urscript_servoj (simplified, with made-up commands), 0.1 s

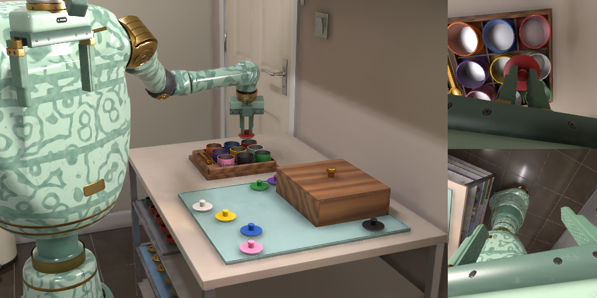R joints 129 53 -89 117 -106 133 -161, 344 -226 480, 0 0 -100, 0 -100 0, 110. L joints -37 45 67 74 77 -108 -76, 42 772 116, -13 19 -97, 82 58 1, 15. Torso joints 394. Base. Camera 1042 -780 670, -55 77 -32, 82 57 -1
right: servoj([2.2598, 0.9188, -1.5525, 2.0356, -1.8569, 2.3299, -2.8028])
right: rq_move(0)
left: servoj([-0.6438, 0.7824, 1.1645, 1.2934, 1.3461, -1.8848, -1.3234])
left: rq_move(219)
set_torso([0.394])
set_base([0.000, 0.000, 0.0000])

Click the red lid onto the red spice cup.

right: servoj([2.2602, 0.9193, -1.5533, 2.0355, -1.8575, 2.3306, -2.8039])
left: servoj([-0.6368, 0.8300, 1.1817, 1.1419, 1.2973, -1.7493, -1.5995])
left: rq_move(234)
